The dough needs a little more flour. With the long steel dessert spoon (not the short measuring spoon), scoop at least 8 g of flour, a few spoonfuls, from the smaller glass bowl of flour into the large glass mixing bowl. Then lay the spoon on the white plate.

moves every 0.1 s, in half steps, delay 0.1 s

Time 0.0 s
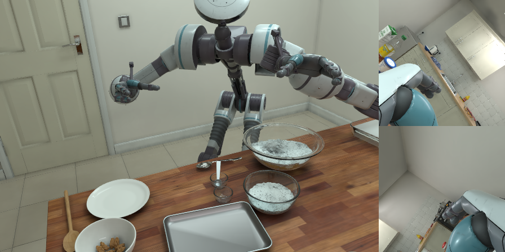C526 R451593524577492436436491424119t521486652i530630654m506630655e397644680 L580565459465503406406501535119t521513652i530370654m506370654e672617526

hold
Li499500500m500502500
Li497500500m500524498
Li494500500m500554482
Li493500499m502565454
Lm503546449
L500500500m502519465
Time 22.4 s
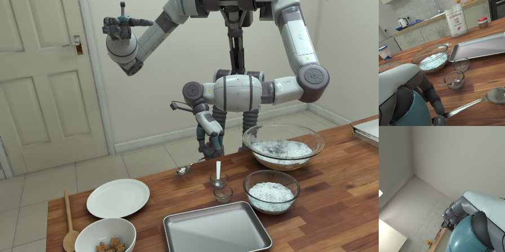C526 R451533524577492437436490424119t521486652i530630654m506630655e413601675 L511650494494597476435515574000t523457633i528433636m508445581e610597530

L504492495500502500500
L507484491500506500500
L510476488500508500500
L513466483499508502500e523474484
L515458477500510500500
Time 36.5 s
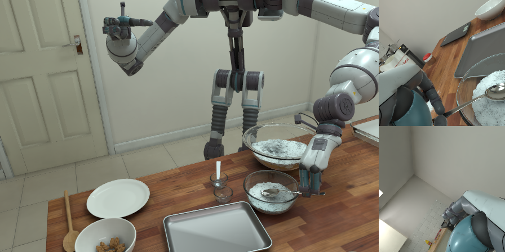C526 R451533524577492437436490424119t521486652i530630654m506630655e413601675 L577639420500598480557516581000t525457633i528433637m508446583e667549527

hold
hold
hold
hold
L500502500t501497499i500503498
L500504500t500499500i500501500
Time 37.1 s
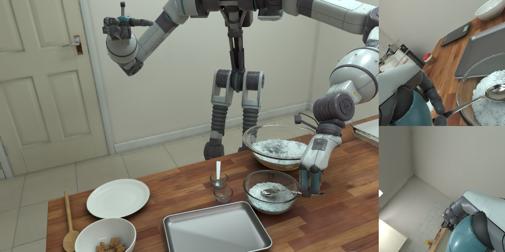C526 R451533524577492437436490424119t521486652i530630654m506630655e413601675 L577639420500598480557516581000t525457634i528433637m508445582e667549527

L500504500t500501500i500499500
hold
Lt500502500i500498500
Lt500502500i500498500
Lt500504500i499494500m500501503
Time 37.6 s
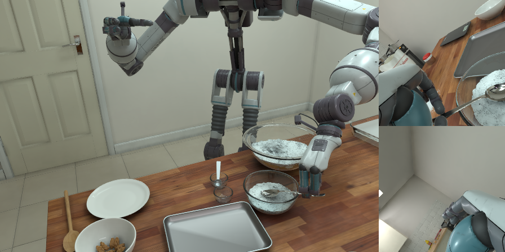C526 R451533524577492437436490424119t521486652i530630654m506630655e413601675 L577640420500598480557516581000t525458634i528432637m508445582e667549527

Lt500506500i499491499m500501506
Lt500509500i498489499m500500507
Lt500510500i498489499m500500507
L499494502t500510499i498490499
L499484502t500509502i499491500m500500503
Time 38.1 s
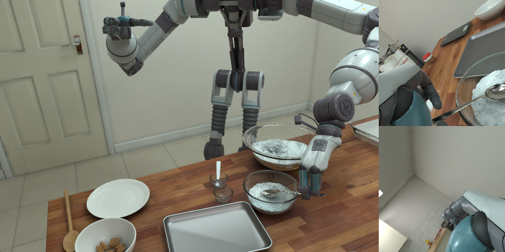C526 R451533524577492437436490424119t521486652i530630654m506630655e413601675 L577640420500598480557516581015t524468634i526419636m508445590e667549527

L501470504t500505500i499494500
L503460505t500502500
L505448504t500499499
L509440498
L522432490t500499500
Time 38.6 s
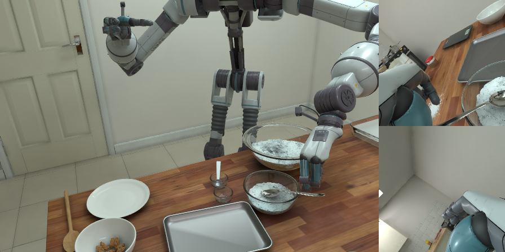C526 R451533524577492437436490424119t521486652i530630654m506630655e413601675 L577632421500598480557517580027t524475633i525410635m508445593e669546529

L527432485e517462505
L525446486
L518464488
L507486496
L503494497
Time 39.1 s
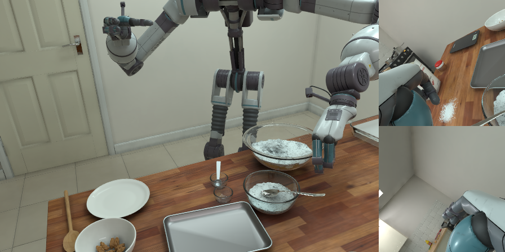C526 R451533524577492437436490424119t521486652i530630654m506630655e413601675 L583617418500598480557516580026t524474633i525410635m508445593e673538530

hold
hold
hold
hold
hold
